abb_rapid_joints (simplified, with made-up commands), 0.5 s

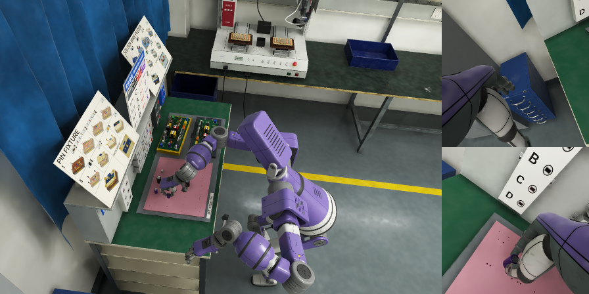R joints 125 13 -87 83 55 -82 73, 632 34 91, 0 0 -100, 100 -4 0, 4, tips 15 32 124, 16 59 125, 6 44 68, -10 40 60. L joints 78 104 -23 129 -96 75 -131, 420 381 197, 0 0 -100, -97 -26 0, 96, tips 15 12 123, 21 -106 124, 4 -106 125, -13 -107 122. Torso joints 300. Base. Camera 373 950 1480, 1 -68 -73, -100 -7 6
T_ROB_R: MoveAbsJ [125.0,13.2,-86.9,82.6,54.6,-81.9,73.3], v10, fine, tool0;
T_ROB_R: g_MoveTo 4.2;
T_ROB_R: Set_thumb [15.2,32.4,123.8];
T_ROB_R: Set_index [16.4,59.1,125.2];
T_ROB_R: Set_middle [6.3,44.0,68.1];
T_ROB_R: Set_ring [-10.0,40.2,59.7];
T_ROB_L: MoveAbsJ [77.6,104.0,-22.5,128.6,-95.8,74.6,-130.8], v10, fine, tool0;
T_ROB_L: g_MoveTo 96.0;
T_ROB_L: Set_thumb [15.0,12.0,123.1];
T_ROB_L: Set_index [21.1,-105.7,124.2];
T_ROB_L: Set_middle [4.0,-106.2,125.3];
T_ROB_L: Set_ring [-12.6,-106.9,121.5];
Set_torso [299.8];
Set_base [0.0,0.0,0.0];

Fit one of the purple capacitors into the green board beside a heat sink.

T_ROB_R: MoveAbsJ [125.8,35.5,-85.9,100.1,57.6,-80.4,68.7], v300, fine, tool0;
T_ROB_R: g_MoveTo 0.0;
T_ROB_R: Set_thumb [16.9,48.3,118.8];
T_ROB_R: Set_index [18.4,43.3,119.1];
T_ROB_R: Set_middle [6.3,44.1,62.7];
T_ROB_R: Set_ring [-10.0,42.3,56.4];
T_ROB_L: MoveAbsJ [77.2,104.3,-21.8,128.5,-95.4,74.6,-130.9], v10, fine, tool0;
Set_torso [297.9];
Set_base [0.0,-0.2,0.0];
